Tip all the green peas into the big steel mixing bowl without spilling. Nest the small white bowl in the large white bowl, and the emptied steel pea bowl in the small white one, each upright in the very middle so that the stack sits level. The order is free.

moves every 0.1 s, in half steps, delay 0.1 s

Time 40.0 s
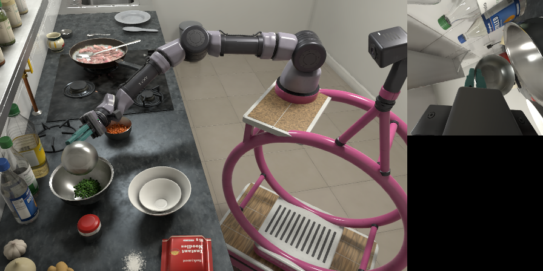C541 R408670432471486405549583473004e498640545

R523490491502498504500
R542486484509496508500
R548484482517494514500
R548484482523492520500
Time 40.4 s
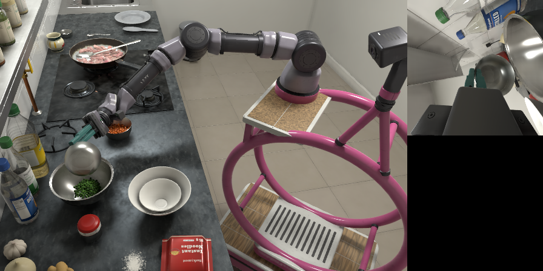C541 R413669430473488404546585476004e498637547

R545488482525490524500
R545492482528490523500
R545492482528490523500
R545490482528488523500
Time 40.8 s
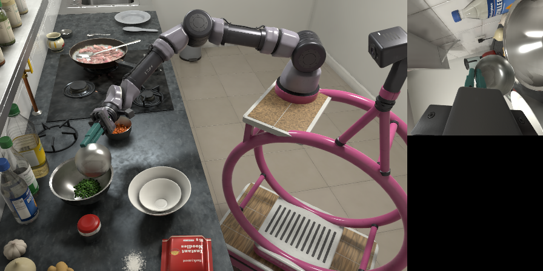C541 R422667426480502402532595496004e500624548

R544494484526490522500
R544494484526490522500
R544496484528490523500
R544496484528490523500
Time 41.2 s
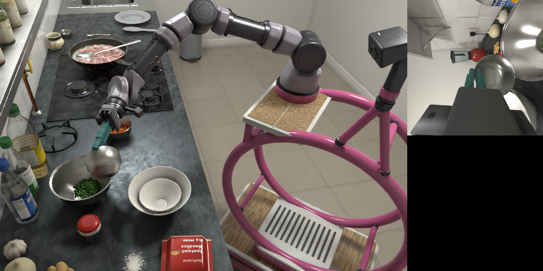C541 R432666423486519403515597517004e503612546

R543498486528490523500
R544498484526490522500
R544500484526490522500
R543500486528490523500
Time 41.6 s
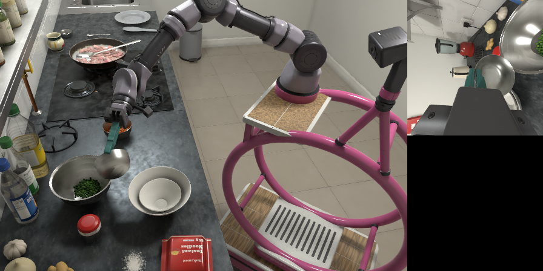C541 R441666419488536408495593537004e509599540

R543500486528490523500
R543502486528490523500
R543504486528490523500
R542504487526490522500
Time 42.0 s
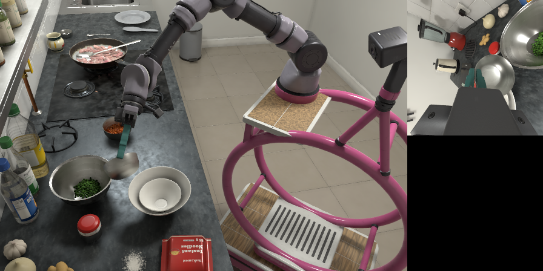C541 R450667416487552416476581554004e516588532

R542506487526490522500
R542510487528490523500
R540510486528492523500
R539512488528492523500
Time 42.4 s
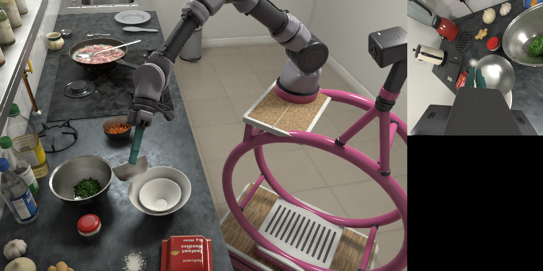C541 R458670413483565426459563566004e526578522

R539512488528490523500
R539514488528490523500
R538514489528490523500
R538516489528492523500
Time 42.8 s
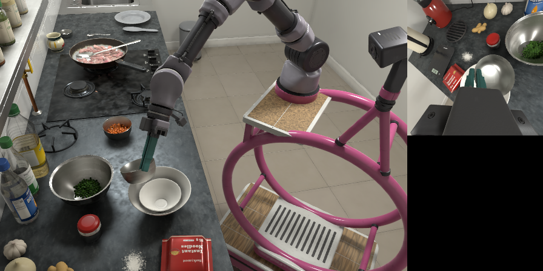C541 R466673411475575439444540573004e538572509

R535518490528492523500
R535520490528490523500
R534520492526490522500
R533518491524492521500
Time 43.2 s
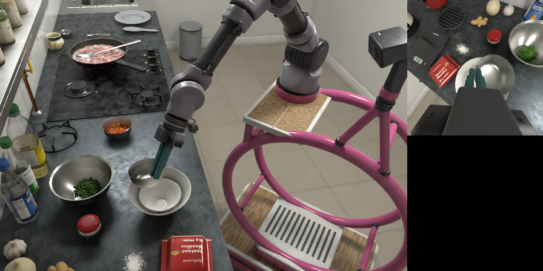C541 R474677408465581453434514574005e553569493

R533518491521494519500
R534518489516496516500
R527512492509498508500
R521508494505498503500
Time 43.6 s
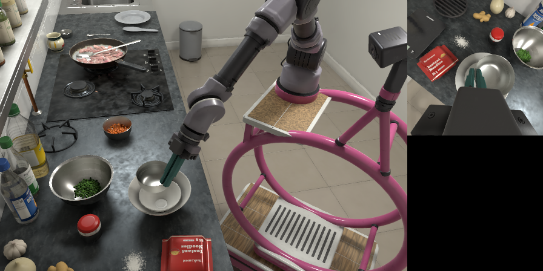C541 R480681406457582463430495571005e568571480

R511506498
R506502499
hold
R504496501
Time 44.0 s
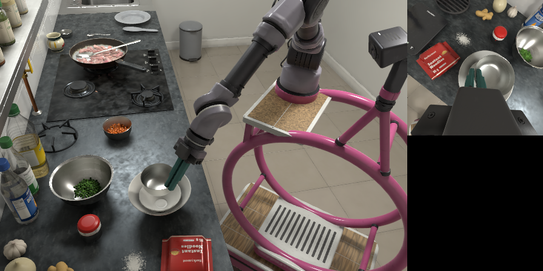C541 R483684405455582465429491570005e571572477

hold
hold
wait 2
R501498503
hold
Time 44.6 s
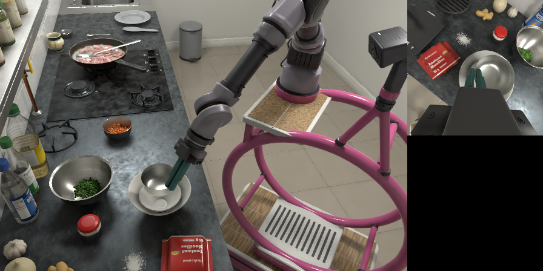C541 R484684405455582465429491570005e571572477

R501498503
hold
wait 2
R502518501
R502540501499498502500
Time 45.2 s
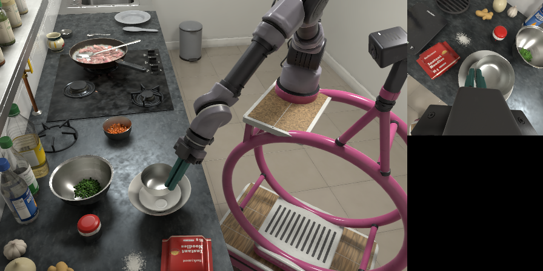C541 R483684405455582465429491570005e571572478

R502552501
R502554501
R503544499
R502530501
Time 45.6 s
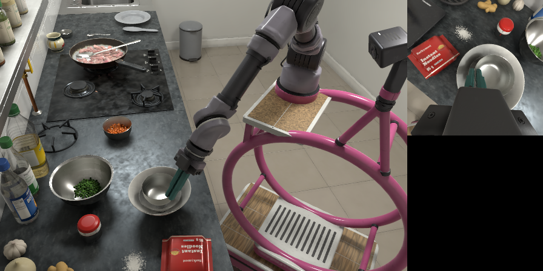C541 R483696405455582464429491569005e567577475

R502516501
R502508501
R502502501
hold
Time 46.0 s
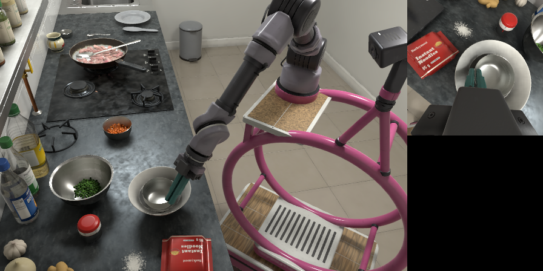C541 R483700405455582464429491569005e565580474

hold
R503498499500500500514
hold
R502498501
hold
R503496502
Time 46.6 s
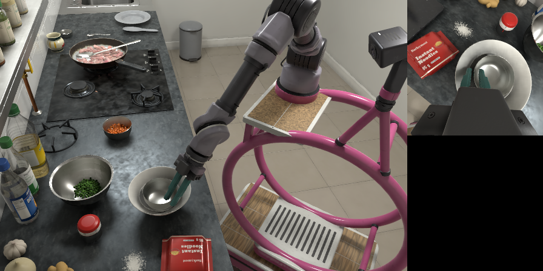C541 R483700405455582464429491570017e565580474

R506488502
R508476506
R516454513
R524432518
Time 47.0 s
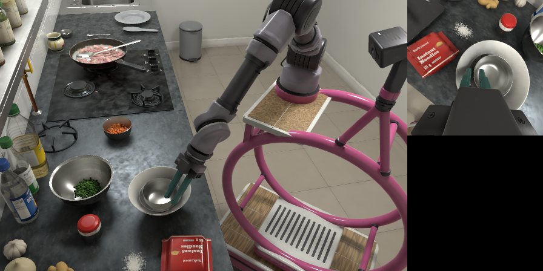C541 R484698406455582464429491569019e566578475

R535420530
R543418543500500500500
R549426552
R552440556
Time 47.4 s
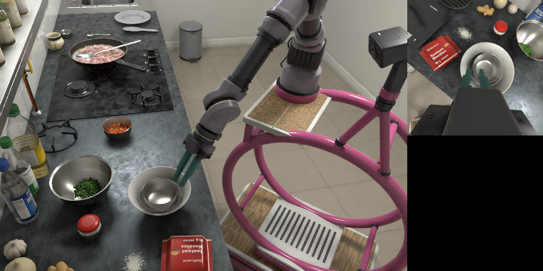C541 R491682412455581464429491569019e575565483

R543456548
R530470534
R515484517
hold
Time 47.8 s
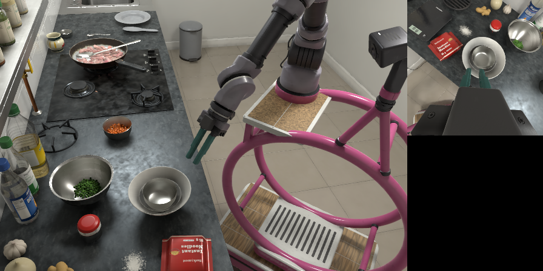C541 R500672423455581464428491569019e583555493

hold
R503498499
hold
hold
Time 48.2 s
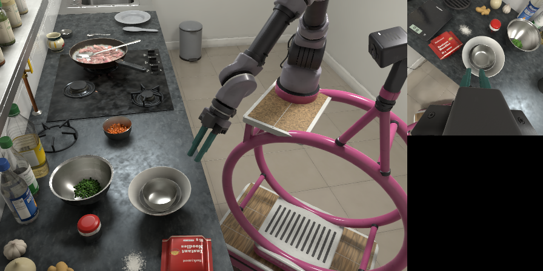C541 R500671423455582464429491569019e584555494

hold
hold
hold
hold
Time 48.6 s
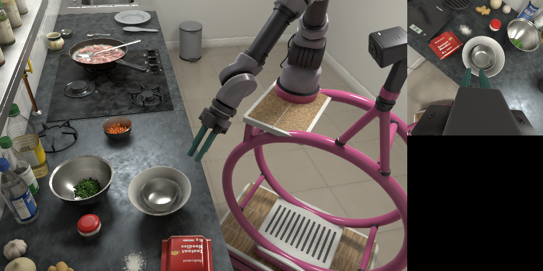C541 R500671423455582464429491569019e584555494

hold
hold
hold
hold
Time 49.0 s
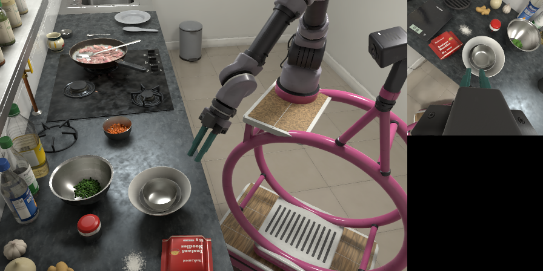C541 R500671423455582464429491569019e584555494

done
